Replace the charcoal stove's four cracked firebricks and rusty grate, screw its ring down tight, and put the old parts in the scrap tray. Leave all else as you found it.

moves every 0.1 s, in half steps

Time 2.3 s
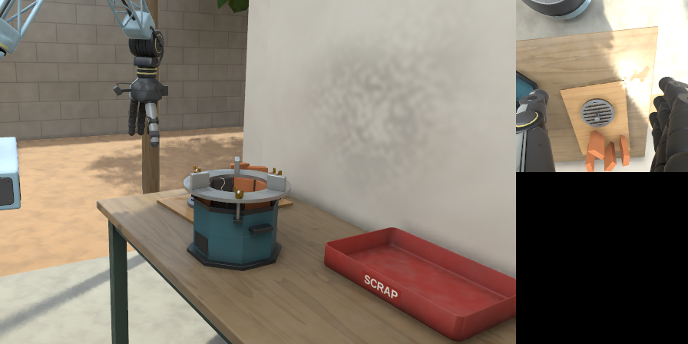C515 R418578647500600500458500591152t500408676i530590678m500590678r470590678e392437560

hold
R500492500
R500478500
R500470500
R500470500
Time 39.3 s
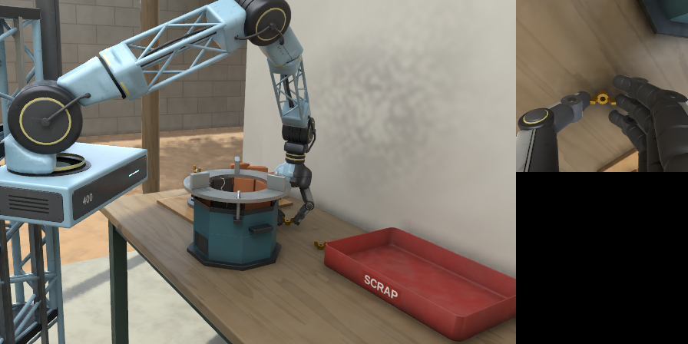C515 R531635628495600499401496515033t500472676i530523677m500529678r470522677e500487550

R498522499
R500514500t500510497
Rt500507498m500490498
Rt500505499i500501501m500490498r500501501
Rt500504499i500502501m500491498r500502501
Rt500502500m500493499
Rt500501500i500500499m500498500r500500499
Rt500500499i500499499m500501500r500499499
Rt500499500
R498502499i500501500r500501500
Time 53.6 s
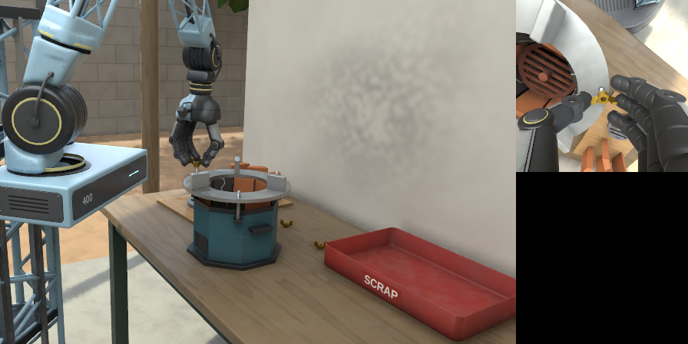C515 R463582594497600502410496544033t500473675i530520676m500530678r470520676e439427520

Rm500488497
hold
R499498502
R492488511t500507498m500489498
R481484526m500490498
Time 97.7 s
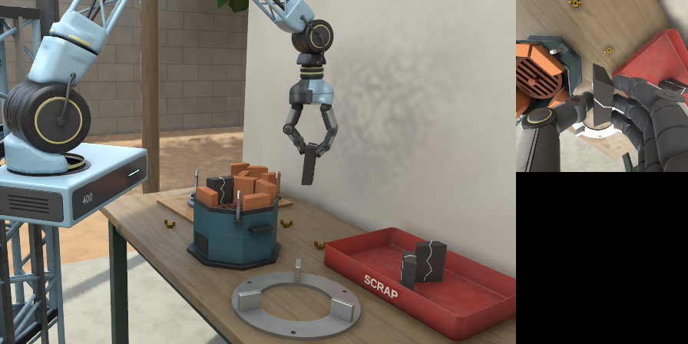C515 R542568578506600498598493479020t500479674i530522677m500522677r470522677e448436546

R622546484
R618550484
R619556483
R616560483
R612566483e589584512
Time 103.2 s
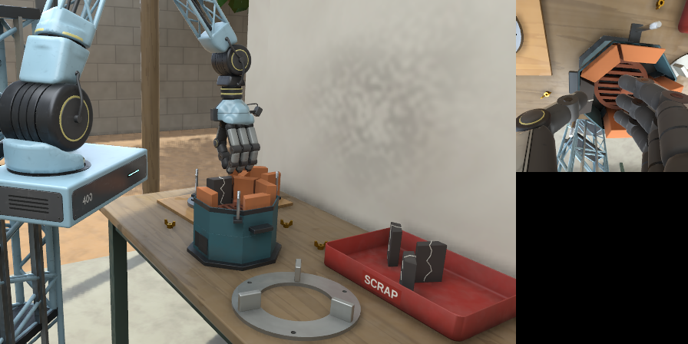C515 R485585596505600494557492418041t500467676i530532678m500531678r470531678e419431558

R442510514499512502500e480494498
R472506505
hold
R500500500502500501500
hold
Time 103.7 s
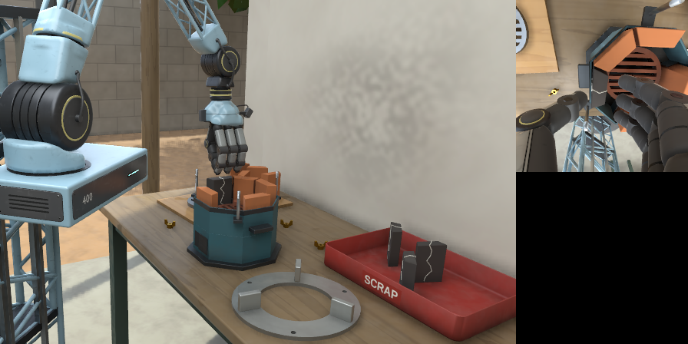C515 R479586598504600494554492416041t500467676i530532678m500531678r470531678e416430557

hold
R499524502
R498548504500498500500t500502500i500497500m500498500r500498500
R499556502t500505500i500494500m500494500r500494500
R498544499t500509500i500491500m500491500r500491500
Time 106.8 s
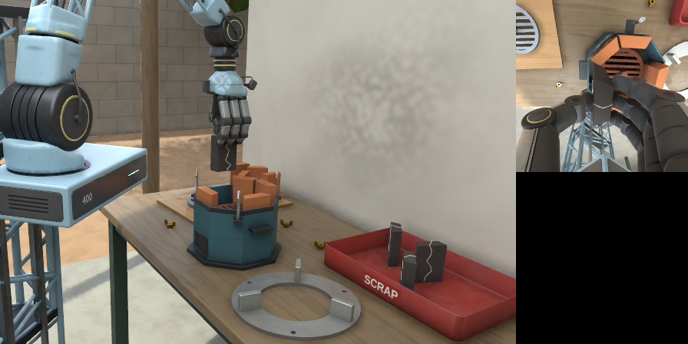C515 R483566596504600494554492416020t500478674i530521678m500521677r470521677e412424542

R597478450
R611488442
R616498442
R614512441
R612524440
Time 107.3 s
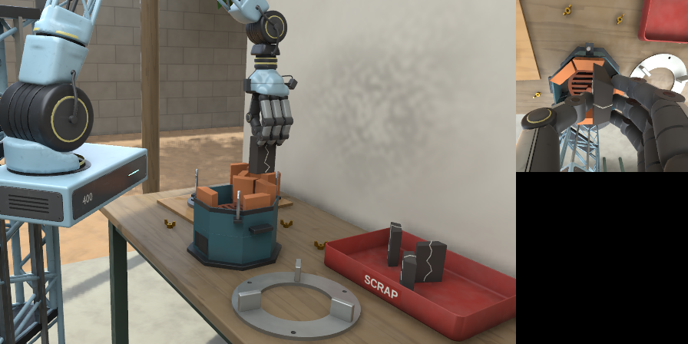C515 R511564582504600494555493417020t500478674i530521678m500521677r470521677e425427545

R609534441
R608540443i500487495r500486495e578540536
R607544445
R607546446
R606550444
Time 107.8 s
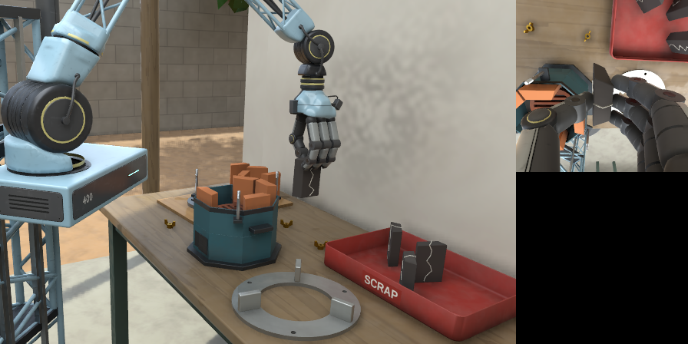C515 R540575567503600494555493416020t500478674i530521677m500521677r470520677e446438553

R603554444
R601558448
R598562449
R592572452
R584582459
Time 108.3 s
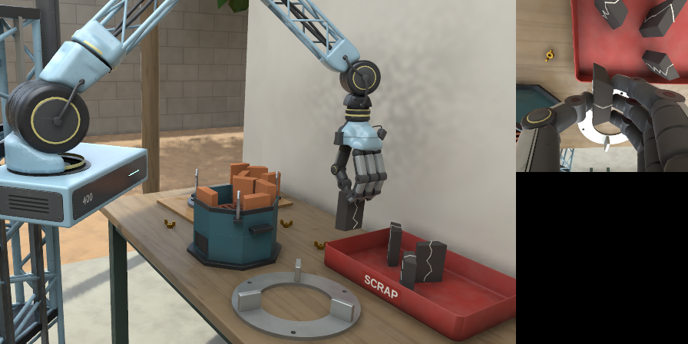C515 R567591553503600494555493417020t500478674i530521677m500521677r470520677e471454553

R566594467
R546598477
R526582487
R509558496
R501538503
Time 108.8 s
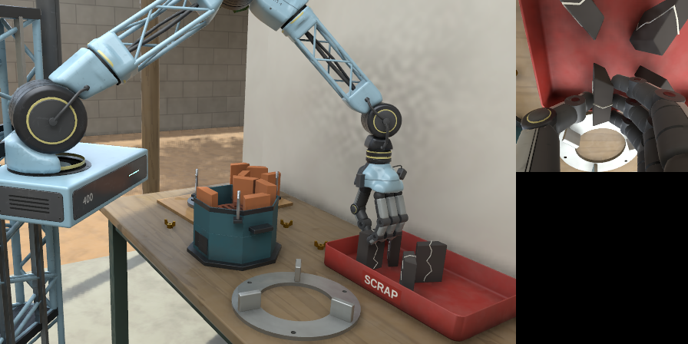C515 R578614547504600494554493416020t500478674i530521677m500521677r470520677e487470552

R499528502
R500516500
R498504499500500500500
R497498501
hold
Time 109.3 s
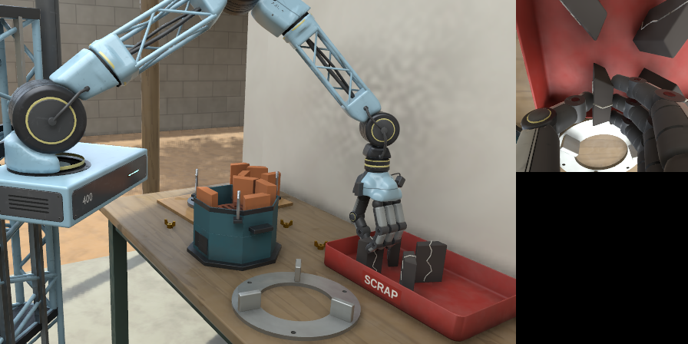C515 R578618547504600494554492416020t500478674i530521677m500521677r470520677e489472553

R500500500t500517493i500490497m500489496r500489496
Rt500506498i500497499m500496499r500496499
Rt500499500i500501500m500501500r500501500
hold
Ri500501500m500501500r500501500
Rt500500499i500501500m500501500r500501500
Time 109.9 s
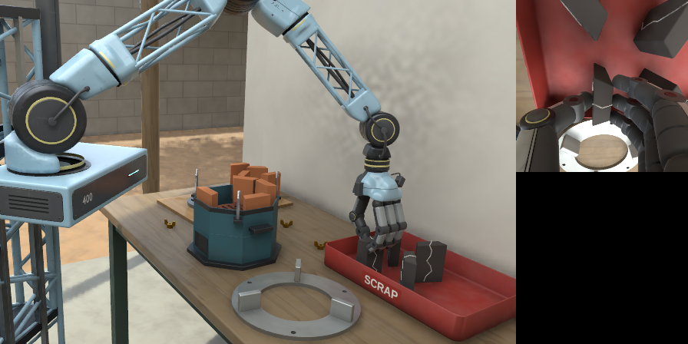C515 R578618547504600494554492416024t500475675i530523678m500523677r470522677e489472553

Rt500498500i500503500m500503500r500503500
Rt500493500i500507500m500507500r500508500
Rt500491501
Rt500494501r500505501
Rm500502501
hold
R500498500r500501500
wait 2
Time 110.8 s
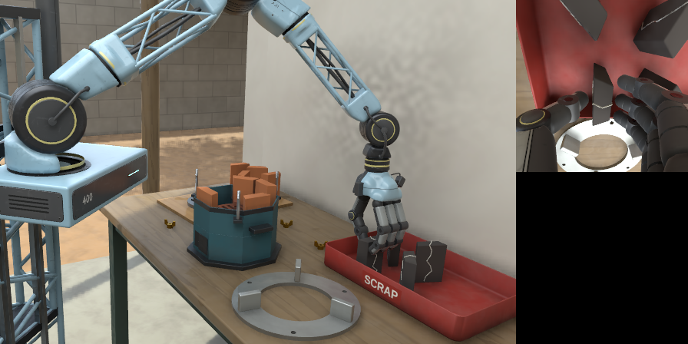C515 R578618547504600494554492416039t500468676i530530678m500530678r470531678e489472553

hold
R500494500
R498476499
R497456501
R485448506
R468454512t500501500i500499500m500498500r500498500
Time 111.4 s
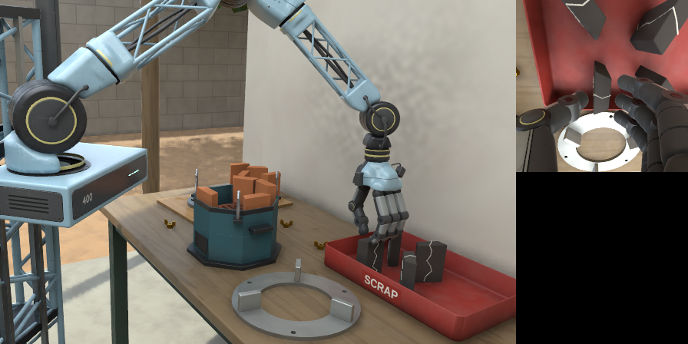C515 R577610548504600494554492416039t500468676i530530678m500530678r470531678e485467552

R440458522t500502500r500499500
R414458533t500508498i500496499m500495499r500496499
R398460540t500501500i500500501m500499500r500499500
R394462540i500500501m500501500e417442523
R394466540497498501500m500502500e416446520
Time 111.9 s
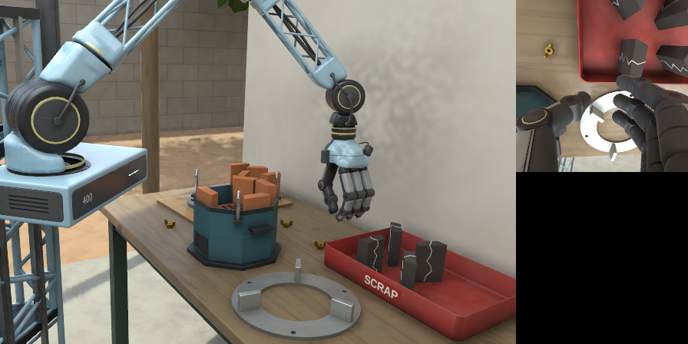C515 R555600556505600494554492416033t500471675i530529678m500527678r470529678e467452556

R391466541e416448511
R391466541e416450504
R391466541e416454500
R390470543e417458498
R390472543e419460495
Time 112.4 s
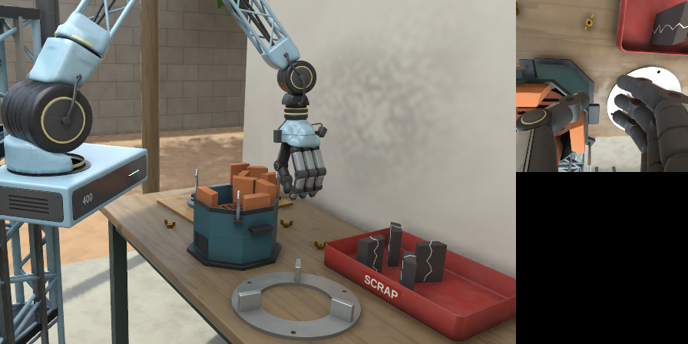C515 R526591567505600493555491417036t500470675i530529679m500529678r470529678e445439557

R390478543499498502500e422464492
R390484543e427470492
R393492542
R399498539
R422500530
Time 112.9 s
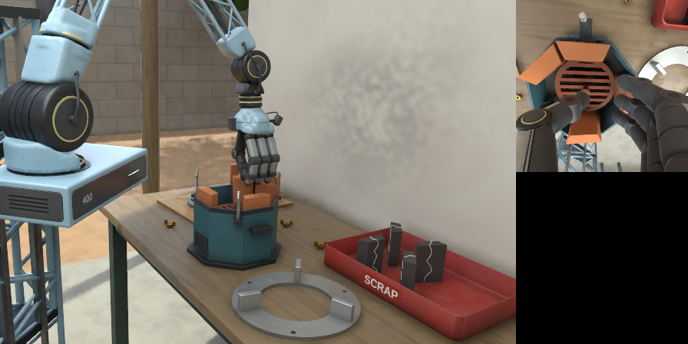C515 R498588578505600493556491418036t500470675i530529679m500529678r470529678e425431554

R446500521
R474500511
hold
R500500500
hold
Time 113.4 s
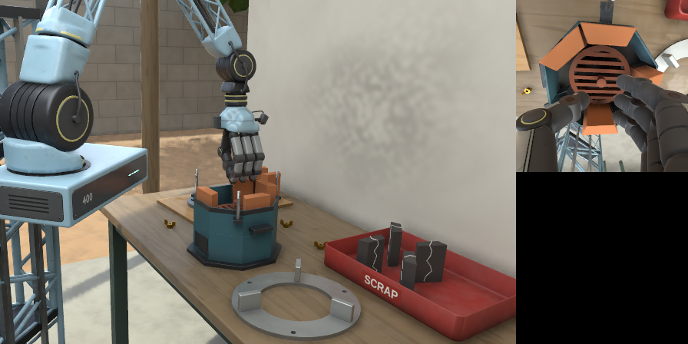C515 R491588581505600493556491418036t500470675i530529679m500529678r470529678e422429554

hold
hold
R501502498
hold
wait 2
R499526502
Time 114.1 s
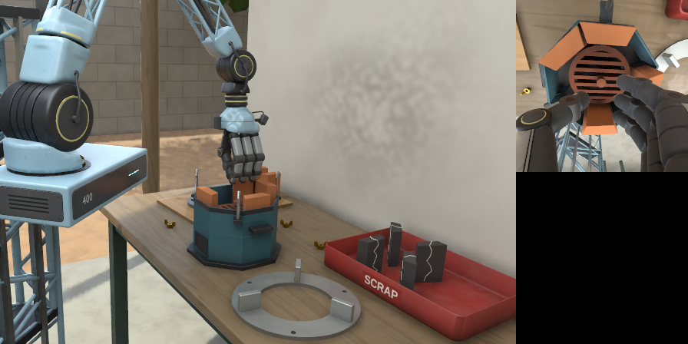C515 R491588581505600493556491418036t500470675i530529679m500529678r470529678e422430554

R501556503
R501580503
R500584500t500501500i500497499m500498500r500499500
R499570497t500504500i500494499m500495500r500495500
R501550498
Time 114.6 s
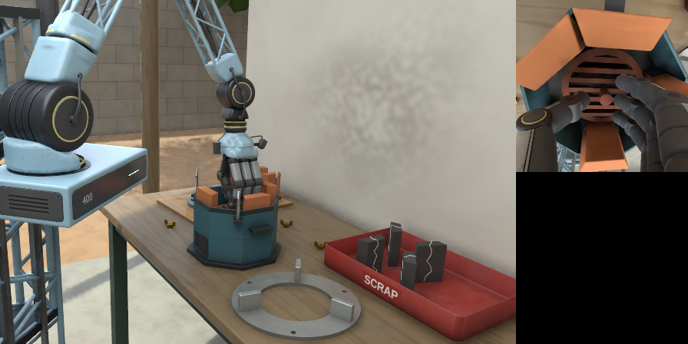C515 R491606581504600492556491418033t500471675i530527678m500527678r470528678e432438566

R500524500t500504500i500496500m500496500r500495500
R498508499t500502500i500499500m500499500r500499500
Rt500509497i500496498m500494498r500496498
Rt500518493i500491497m500489496r500491497
Rt500524490i500488496m500486495r500488496
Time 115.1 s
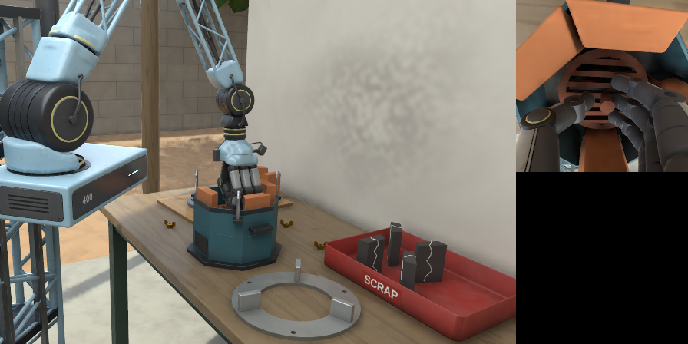C515 R491610581504600493556492417018t500480673i530520676m500522677r470520676e435440567

Rt500518492
Rt500515494i500491498m500486496r500492498
Rm500484496r500494499
Ri500495499m500483495
Rt500514495i500497500m500481495r500496500
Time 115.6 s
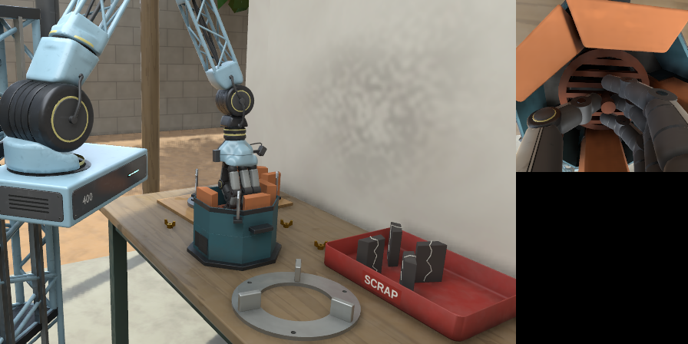C515 R491610581505600492556491418010t500488671i530507673m500522678r470508673e435440567

Rt500515494i500497500m500481494
Rm500480494r500497500
R500498500t500516492i500497499m500478493r500497499
hold
Rt500516492m500477492
R500498500i500498500r500499500
Rr500499500
hold
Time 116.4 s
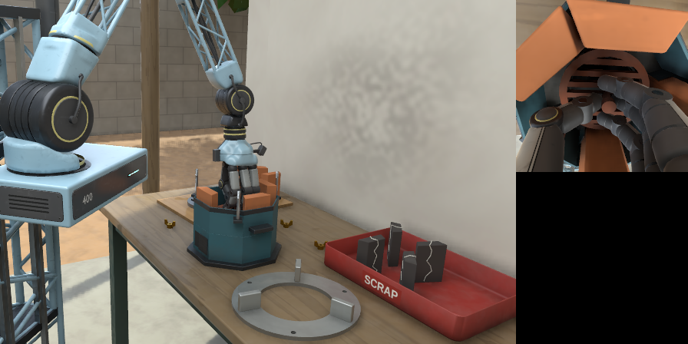C515 R491609581505600492556491418010t500489672i530502673m500522679r470503673e434440567

R500486500
R500466500
R500436500t500516492m500475491r500499500
R500404500
R500384500
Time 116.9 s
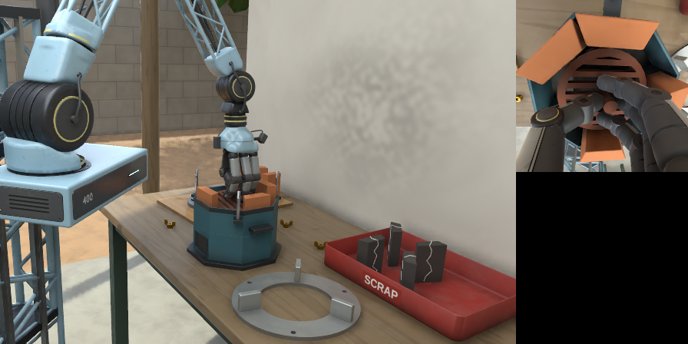C515 R491598581505600493556492418009t500491672i530502673m500523679r470502673e427434560

R500386500t500515493i500499500m500473490r500499500
R510412494498498499500
R527444487498496499500
R555470473498494499500
R586488458498490499500
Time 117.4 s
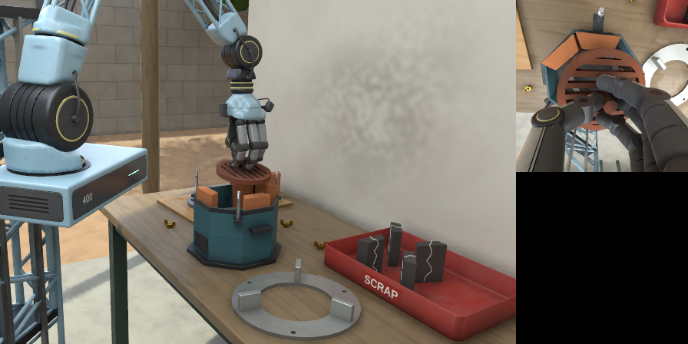C515 R496579578506600493558491419008t500491672i530501673m500523680r470502673e420427548

R607500449496488498500
R615506444496488498500i500499500m500472489r500499500
R615508444496488498500
R616508442497486496500e571532516
R616508442497486496500
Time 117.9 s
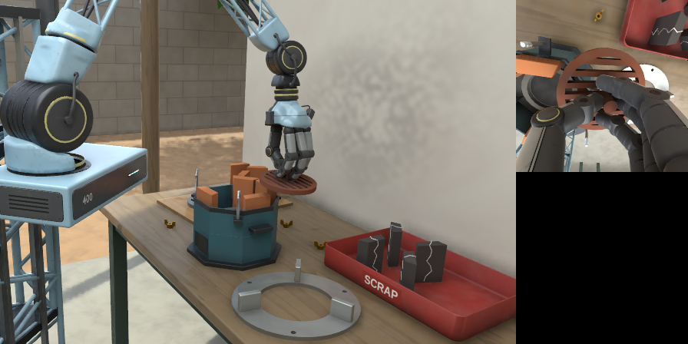C515 R526581564507599491567489426008t500491672i530500673m500522680r470501673e439434552

R616506442497486496500
R616506442498488495500
R617506443498488495500
R616506445498486495500
R617508443498486495500
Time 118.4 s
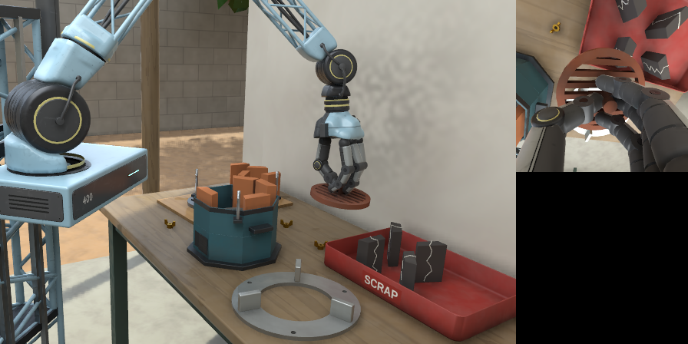C515 R557584549510599490575486435008t500491672i530500673m500522680r470501673e460444550

R615508444498486495500
R615510444498488495500
R615512444498488495500
R615514444498488495500
R614518446498486495500
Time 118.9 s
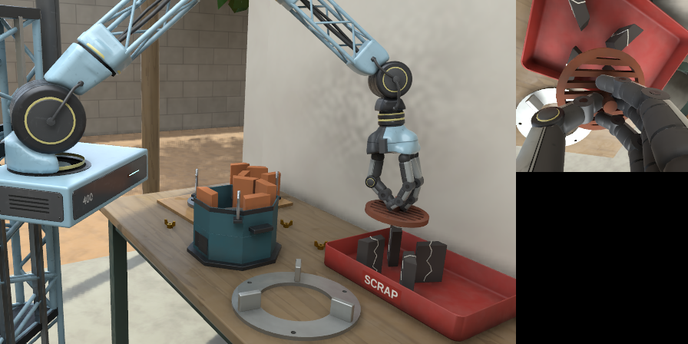C515 R588588534514599490582483445008t500491672i530500673m500522680r470501673e481458543

R613524447498486495500
R608536447498488495500
R604550452498488495500t500515493i500499500m500471488r500499500
R589570457498490495500
R573592467498492495500
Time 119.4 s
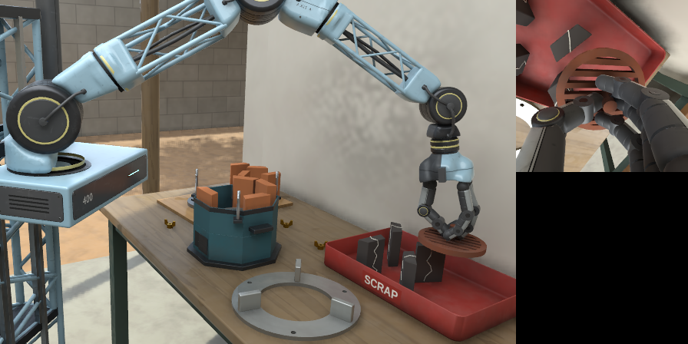C515 R615601520517598490587481455008t500490673i530500673m500522680r470500673e501480533

R554606477500494496500
R537612486500496496500e543588492
R523598492500498496500e532572499
R510570499500498496500
R501544503
